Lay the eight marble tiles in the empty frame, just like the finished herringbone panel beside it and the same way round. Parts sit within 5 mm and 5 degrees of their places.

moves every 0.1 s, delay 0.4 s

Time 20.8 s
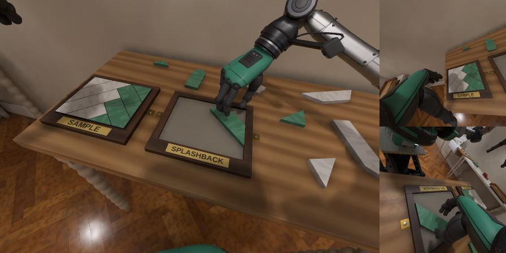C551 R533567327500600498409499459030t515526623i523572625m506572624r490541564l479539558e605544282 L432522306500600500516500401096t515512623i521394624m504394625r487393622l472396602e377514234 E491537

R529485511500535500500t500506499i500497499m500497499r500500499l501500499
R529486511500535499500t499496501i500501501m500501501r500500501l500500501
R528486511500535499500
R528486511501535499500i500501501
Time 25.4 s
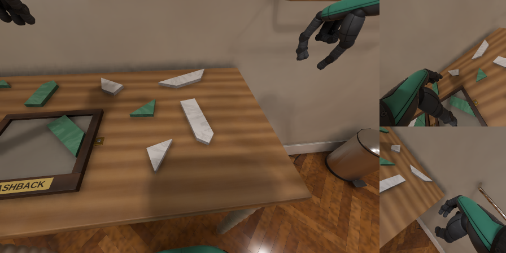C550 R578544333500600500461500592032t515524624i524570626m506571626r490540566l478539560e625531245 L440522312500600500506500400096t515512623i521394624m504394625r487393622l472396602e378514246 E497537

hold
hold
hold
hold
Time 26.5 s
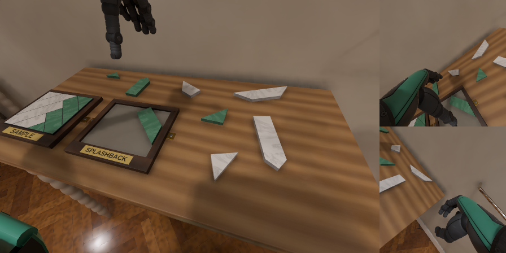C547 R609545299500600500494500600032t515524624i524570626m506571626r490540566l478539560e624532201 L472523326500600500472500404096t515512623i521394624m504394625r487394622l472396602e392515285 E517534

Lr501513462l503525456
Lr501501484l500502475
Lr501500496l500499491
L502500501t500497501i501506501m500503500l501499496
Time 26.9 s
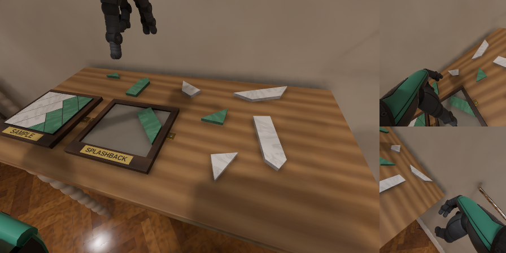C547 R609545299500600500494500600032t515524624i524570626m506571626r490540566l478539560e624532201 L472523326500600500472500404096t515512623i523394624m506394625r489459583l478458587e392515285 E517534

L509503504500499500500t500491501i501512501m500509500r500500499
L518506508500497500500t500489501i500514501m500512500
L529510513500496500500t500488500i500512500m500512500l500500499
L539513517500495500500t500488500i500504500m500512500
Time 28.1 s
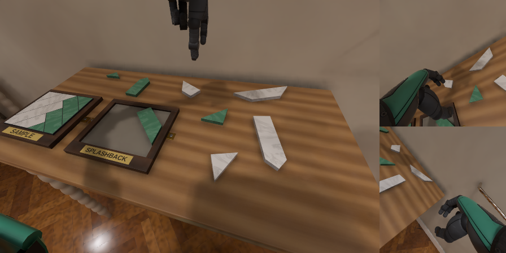C547 R609545299500600500494500600032t515524624i524570626m506571626r490540566l478539560e624532201 L506535342499600500487500401060t515489624i524414626m506414625r490460566l479461559e422509303 E517534

L562521528501492500500
L560524526501492500500t500501500
L554534523501492499500
L544546519502493499500
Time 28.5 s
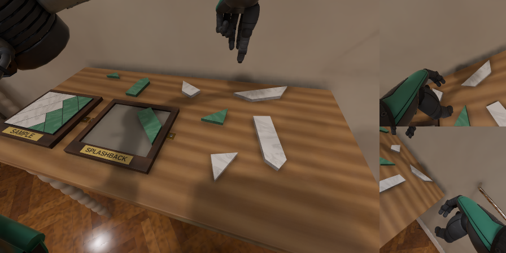C547 R609545299500600500494500600032t515524624i524570626m506571626r490540566l478539560e624532201 L531543353499600500500500400060t515491624i524415626m506415625r490460566l479461560e449510307 E517534

L529555514e541528485
L517556509501498499500
L507548505501499499500
L502536502
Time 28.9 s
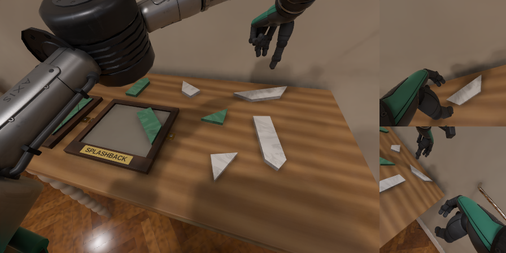C547 R609545299500600500494500600032t515524624i524570626m506571626r490540566l478539560e623532201 L552556362499600500510500401061t515491624i524415626m506415625r490460566l478461560e478518301 E517534

L500519500
hold
hold
hold
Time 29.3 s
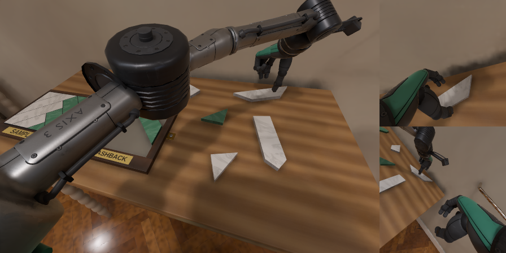C547 R609545299500600500494500600032t515524624i524570626m506571626r490540566l478539560e624532201 L557576364499600501512501401061t515491624i524415626m506415625r490460566l478461560e485528298 E517534

hold
hold
L500499500
hold
L500499500
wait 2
L499500500
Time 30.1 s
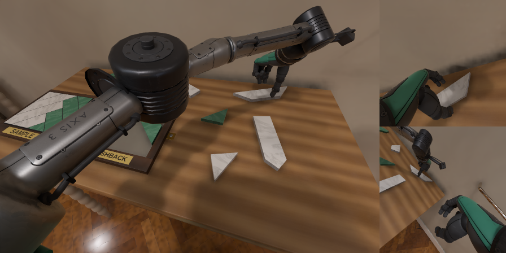C547 R609545299500600500494500600032t515524624i524570626m506571626r490540566l478539560e624532201 L557578365500600501512501401061t515491624i524415626m506415625r490460566l478461560e485529298 E517534

L498502501
L497504501
L498505500
L499505500
L500506500
L500506500
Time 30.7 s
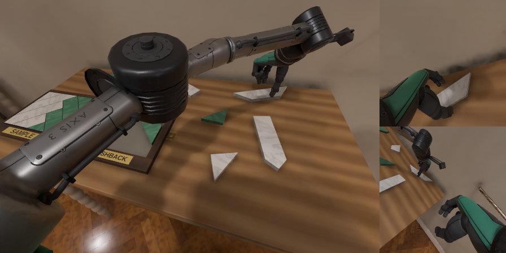C547 R609545299500600500494500600032t515524624i524570626m506571626r490540566l478539560e624532201 L557578365500600501512501401061t515491624i524415626m506415625r490460566l478461560e484529299 E517534

L500506500
L499505500
L499506500
L500506500
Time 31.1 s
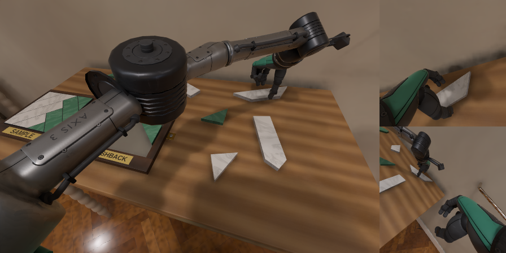C547 R609545299500600500494500600032t515524624i524570626m506571626r490540566l478539560e624532201 L557581365500600501512501401061t515491624i524415626m506415625r490460566l478461560e484530299 E517534

L500506500
L500506499
L500506499
L500500500
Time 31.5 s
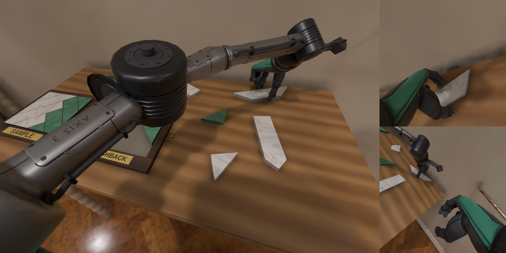C547 R609545299500600500494500600032t515524624i524570626m506571626r490540566l478539560e624532201 L556583365500600501512501401061t515491624i524415626m506415625r490460566l478461560e484531299 E517534

hold
Lm501500500
hold
hold
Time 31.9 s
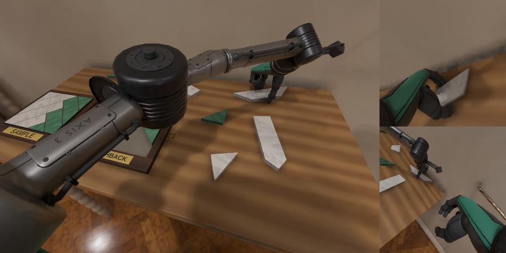C547 R609545299500600500494500600032t515524624i524570626m506571626r490540566l478539560e624532201 L557585365500600501512501401061t515491624i524415626m506415625r490460566l478461560e484532299 E517534

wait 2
L500499499500499500500
Lt500497500i500502500m500503500
Lt500492500i500508500m500508500
Lt500488500i500512500m500512500
Lt500489500i500512500m500512500
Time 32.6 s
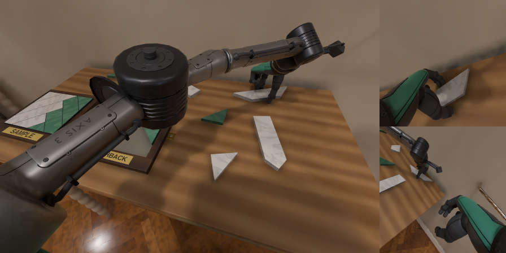C547 R609545299500600500494500600032t515524624i524570626m506571626r490540566l478539560e624532201 L557584365500600501512501401061t515492624i524415626m507415625r490460566l478461560e484532299 E517534

Lt500499500i500500499m499500500
Lt501492499i499501499m499501499r500500498l500500498
Lt501484497i499504499m499504498r500500497l501500497
Lt501483497i499507499m500507498r500500497
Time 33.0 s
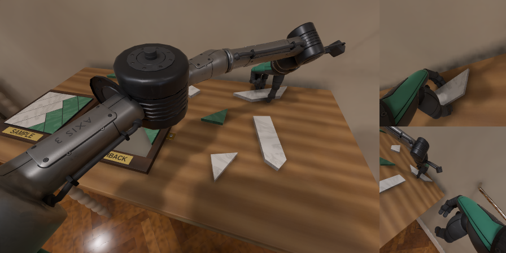C547 R609545299500600500494500600032t515524624i524570626m506571626r490540566l478539560e624532201 L557584365500600501513501401046t515484625i524424626m507423626r490460566l478461560e484532299 E517534

Lt501482497i499511499m500511498r500500497l501499497
Lm500511497r500500497
Lr500500497l501500498
Lt501481496r500500497l500500498
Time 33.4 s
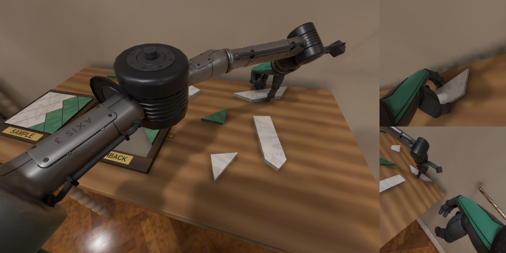C547 R609545299500600500494500600032t515524624i524570626m506571626r490540566l478539560e624532201 L557584365500600501513501401044t515482624i523423625m506423625r490460563l479461557e484532299 E517534

Ll500500498
Lr500499497l500500498
L500497500
L500491500l500499498
L499482500
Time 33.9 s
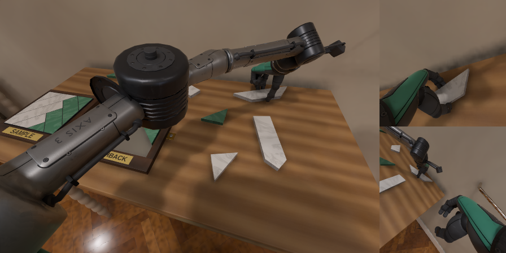C547 R609545299500600500494500600032t515524624i524570626m506571626r490540566l478539560e624532201 L557584365500600501513501401043t515483624i523425625m506424625r490460559l479460554e484532299 E517534

L497474499500501500500t500481496i500510498r499499499
L491471498500506500500
L480472497500513500500
L468478496500520500500m500509498r500498499l500499500
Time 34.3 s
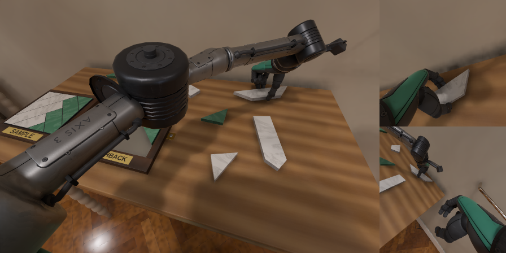C547 R609545299500600500494500600032t515524624i524570626m506571626r490540566l478539560e624532201 L557581365500600501513501401043t515483624i523424626m506424625r491459557l479459551e484531299 E517534

L459486494499526500500
L454493492499530500500
L450497491499533500500
L448499491499534500500
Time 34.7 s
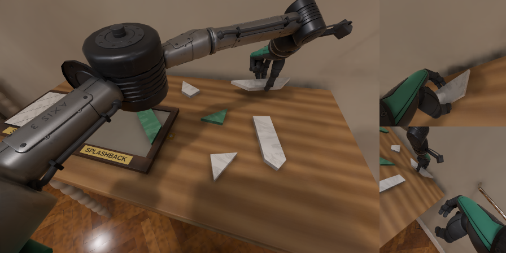C547 R609545299500600500494500600032t515524624i524570626m506571626r490540566l478539560e623532201 L550571364500600501497501400043t514483624i524425625m506424625r490458556l478459551e469525306 E517534

L447499491499534500500t503481496m499510497
L448499491499534500500e436508489
L448499491499535500500e443508485
L449499491499535500500e451509483
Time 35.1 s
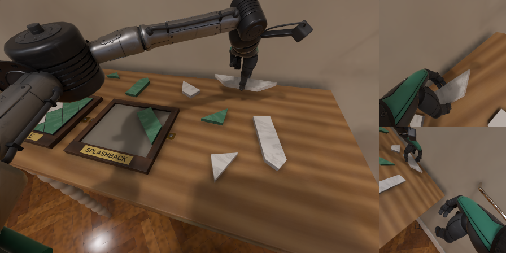C547 R609545299500600500494500600032t515524624i524570626m506571626r490540566l478539560e624532201 L531570360500600501455501411043t514483624i524425625m507424625r490457556l478458551e439527310 E517534

L448499492499534500500e458511482
L448499492499534499500e464510482
L448500492499534499500e471509484
L449499492500535500500e477507486
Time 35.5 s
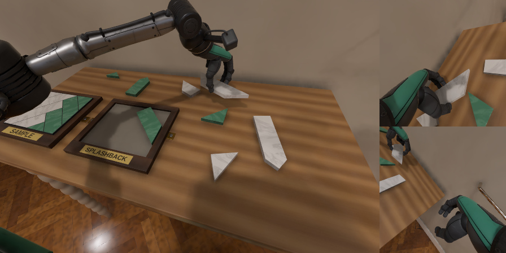C547 R609545299500600500494500600032t515524624i524570626m506571626r490540566l478539560e624532201 L510569356499600501419500441043t515483624i524425625m506424625r490457556l478458551e416531305 E517534

L448499491500535500500e483506489
L448499491499535500500e488504491
L448499491499534500500e492501494
L449499491499534500500
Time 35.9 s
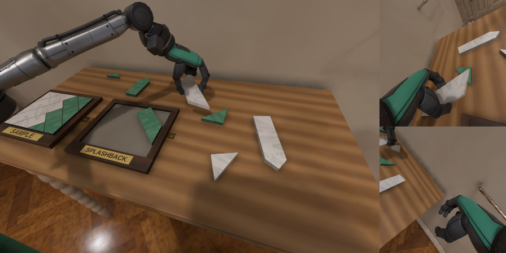C547 R609544299500600500494500600032t515524624i524570626m506571626r490540566l478539560e624532201 L490569353500600501401500484043t515483624i524425625m506424625r490457556l478458551e403534298 E517534

L449500491499534501500
L448500492499535501500
L448500491500535501500
L450502491500534500500
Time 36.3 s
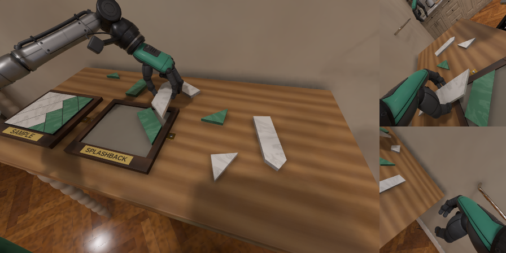C547 R609545299500600500494500600032t515524624i524570626m506571626r490540566l478539560e624532201 L469569349500600501405500530043t515483624i524425625m506424625r490457556l478458551e399535295 E517534

L452506491500532500500
L460513493499526501500
L473520495499518501500e497502497
L486520498499510501500
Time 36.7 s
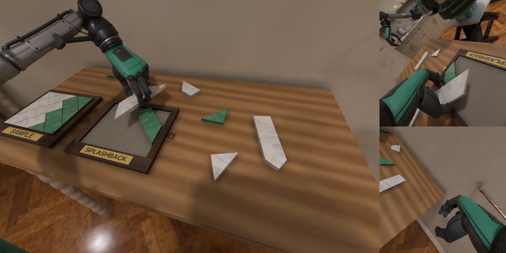C547 R609545299500600500494500600032t515524624i524570626m506571626r490540566l478539560e624532201 L449570346500600502429499571043t515483624i524425625m506424625r490457556l478458551e398536294 E517535

hold
hold
L501499499
L500499499
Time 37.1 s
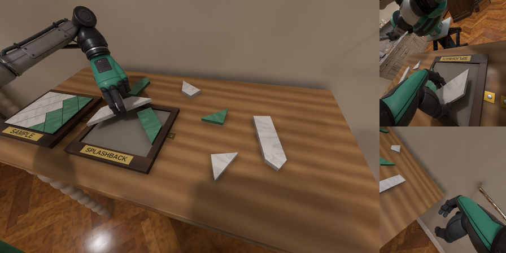C547 R609545299500600500494500600032t515524624i524570626m506571626r490540566l478539560e624532201 L437576344500600501451499587043t515483624i524425625m506425625r490457556l478458551e396536292 E517534

hold
L497499500
L495499500499499500500
L495500500498499500500
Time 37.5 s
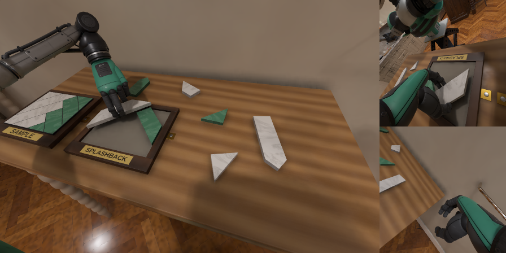C547 R609545299500600500494500600032t515524624i524570626m506571626r490540566l478539560e624532201 L437577344500600501451499587043t515483624i524425625m506424625r490457556l478458551e396537293 E517534

L497502499
L500504499
L500505499
L500505500
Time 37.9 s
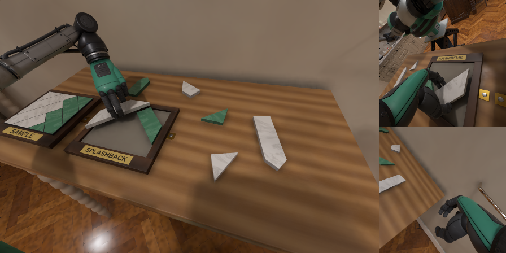C547 R609545299500600500494500600032t515524624i524570626m506571626r490540566l478539560e624532201 L435577344500600499451500587043t515483624i524425625m506425625r490457556l478458551e396537292 E517534

L500505500
L500505500
L500505499
L500504499
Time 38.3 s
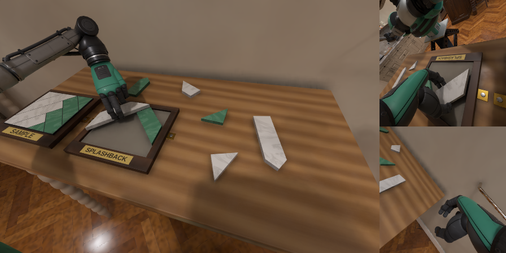C547 R609545299500600500494500600032t515524624i524570626m506571626r490540566l478539560e624532201 L435580344499600499451501587043t515483624i524425625m506424625r490457556l478458551e396538292 E517534

hold
hold
hold
L500499500
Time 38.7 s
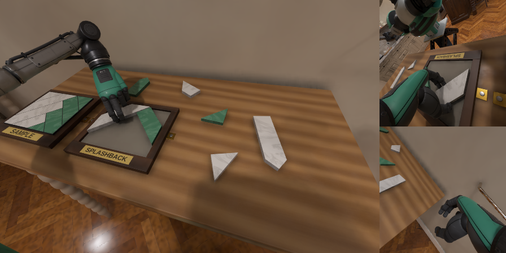C547 R609545299500600500494500600032t515524624i524570626m506571626r490540566l478539560e624532201 L435582343499600499451501587043t515483624i524425625m506424625r490457556l478458551e396538292 E517534

L500499501
L500499501500501500500
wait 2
Lt500486498i499507499m500507498
Lt500495500i499502500m500502500
Lt500501500i500499500m500499500
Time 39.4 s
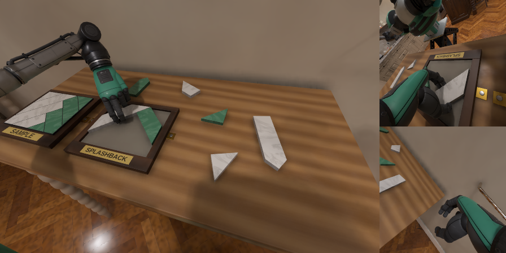C547 R609545299500600500494500600032t515524624i524570626m506571626r490540566l478539560e624532201 L435582344499600499451501587043t515483624i524425625m506425625r490457556l478458551e397538293 E517534

Lt500501500i500499500m500499500
Lt500501500i500498500m500498500
Lt500502500i500498500m500498500
Lt500504500i500495500m500496500r500501501l500501501
Lt500503500i500496500r500501502l500500503
Lr500502506l500501503
Lr500501504l501502506
L500498499t500496500i500503500m500503500r500502508l501502506
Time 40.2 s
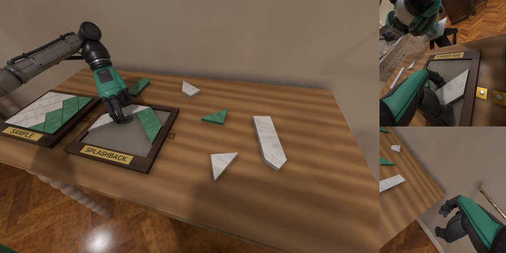C547 R609545299500600500494500600032t515524624i524570626m506571626r490540566l478539560e624532201 L435582344499600499451501587051t515487625i524421625m506421626r490457556l478458551e397538293 E517534

L500491499t500490500i500509500m500509500
L502483499500499500500t500503500i500497500m500497500r500500502
L511475497500497500500t500507500i500493500m500493500r500500501e500491500
L523473494500494500500e502491503
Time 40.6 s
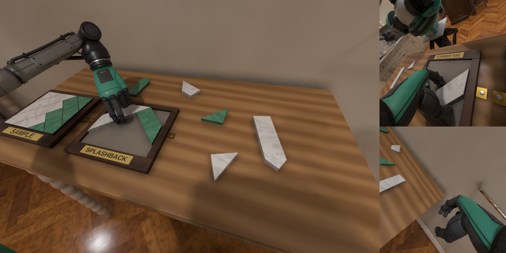C547 R609545299500600500494500600032t515524624i524570626m506571626r490540566l478539560e624532201 L435582344499600499451501587054t515488625i524419625m506419626r490459562l479461557e397538293 E517534

L540479490500490500500t500504500r500500501e502494502
L553489486500486500500e503499503
L561496484500484500500e505501504
L564499483500483499500e507502506
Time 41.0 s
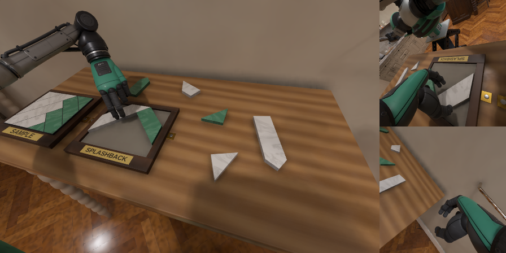C547 R609545299500600500494500600032t515524624i524570626m506571626r490540566l478539560e624532201 L439573343499600499448500585060t515491625i524416626m506416626r490460566l479461559e397536293 E517534

L566500483500483499500e510501508
L566500482500483499500e513502510
L567499483500483499500e516501511
L566500483500483499500e520500513
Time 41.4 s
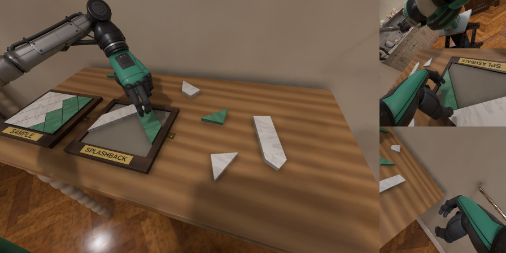C547 R609545299500600500494500600032t515524624i524570626m506571626r490540566l478539560e624532201 L462571337499600500432500573062t515492625i524415626m506415626r490460566l479461559e399535295 E517534

L566501483501483499500e521499513
L566500482501483499500e525498514
L566500482501483499500e530497515
L566499483501483499500e536495516
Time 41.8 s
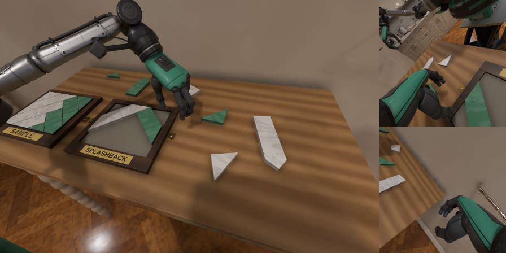C547 R609545299500600500494500600032t515524624i524570626m506571626r490540566l478539560e624532201 L489571331499600499417500555062t515492625i524415626m506415626r490460566l479461559e405536299 E517534

L566500483501482500500e539494515
L566501483501482500500e542492513
L563505484501484499500e544492511
L556509486501486499500e542494508
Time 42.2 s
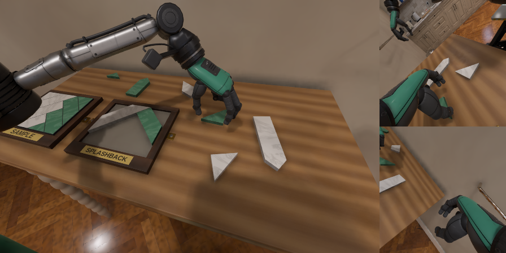C547 R609545299500600500494500600032t515524624i524570626m506571626r490540566l478539560e624532201 L515571324499600500406499534062t515492625i524415626m506415626r490460566l479461559e417534305 E517534

L539517490501490499500e529500504
L522520495501494499500
L508516498
hold
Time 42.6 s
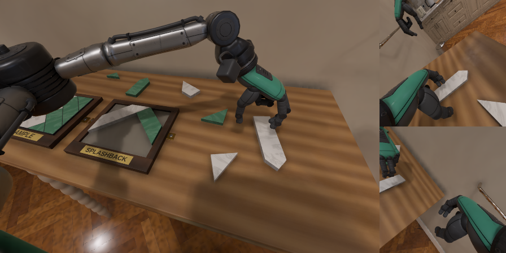C547 R609545299500600500494500600032t515524624i524570626m506571626r490540566l478539560e624532201 L539572317499600500401499513062t515492625i524415626m506415626r490460566l479461559e434531310 E517534

hold
hold
L499504501
L498508502
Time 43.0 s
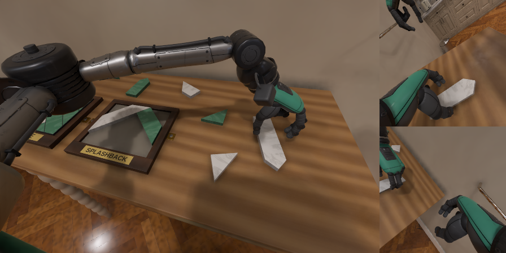C547 R609545300500600500494500600032t515524624i524570626m506571626r490540566l478539560e624532201 L546578316499600500400499508062t515492625i524415626m506415626r490460566l479461559e439533311 E517534

L498512501
L499512501500499500500t500497500i500502500m500502500
L499510500i500501500
L500507500t501490499i500505500m500505499r500500498l500500498
L500504499t500499500i500501500m500501500r499500500l501500500
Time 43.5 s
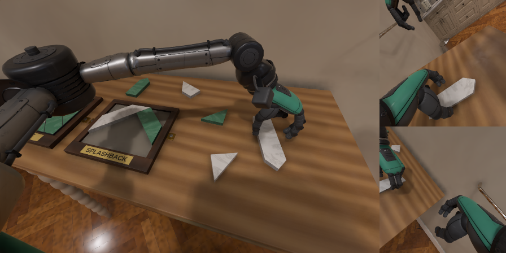C547 R609545300500600500494500600032t515524624i524570626m506571626r490540566l478539560e624532201 L545580317500600501400500508062t515492625i524415626m506415626r490460566l479461559e438534311 E517534

Lr500500501l500500501
Li500499500r500500501
Lt500498500i500503500m500503500
Lt500491500i500509500m500509500
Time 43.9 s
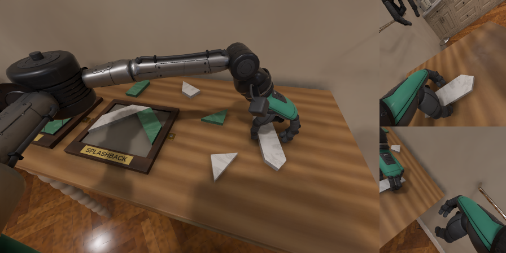C547 R609545299500600500494500600032t515524624i524570626m506571626r490540566l478539560e624532201 L545584317500600500400500507053t515486624i524418626m506419625r490460565l479461558e438536310 E517534

Lt500488500i500512500m500511500
Lt500496499i500502499m500502499l501500499
Lt501490498i499502499m500503498r500500497l501500498
Lt501482496i499505498m500506497l501500497
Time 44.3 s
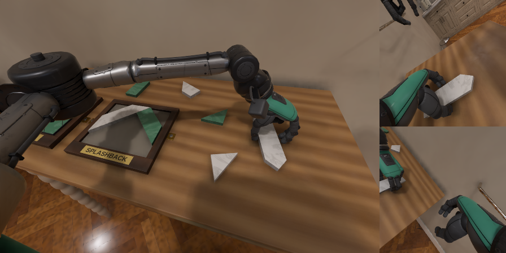C547 R609545299500600500494500600032t515524624i524570626m506571626r490540566l478539560e624532201 L545584317500600501400500507050t515486625i524421626m506421626r490460566l478461560e438536310 E517534

Lt501481497i499507499m499508498r500500497
Lt501481497i499510499m499511498r500500497l501500497
Lr500500497
Lr500500497l500500498
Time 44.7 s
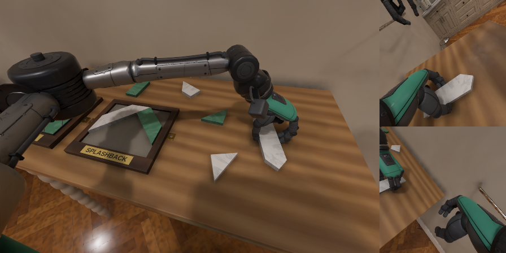C547 R609545299500600500494500600032t515524624i524570626m506571626r490540566l478539560e624532201 L545585317500600501400500507044t515482624i524423625m507423625r490460564l479461558e438536310 E517534

Lt501481496r500500497l500500498
hold
L500496500r500499497l500499498
L500491500
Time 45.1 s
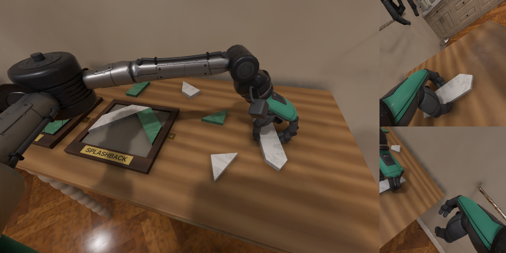C547 R609545300500600500494500600032t515524624i524570626m506571626r490540566l478539560e624532201 L545584317500600501400500507043t515482624i523424625m506424625r490460560l479461555e438536310 E517534

L499483500
L498476500500501500500m500510497r499499499l500499499
L492472500500502500500e495487500
L481472502500505501500e487488499
L467477504500508502500t500481496r500498499l500499499e476494497
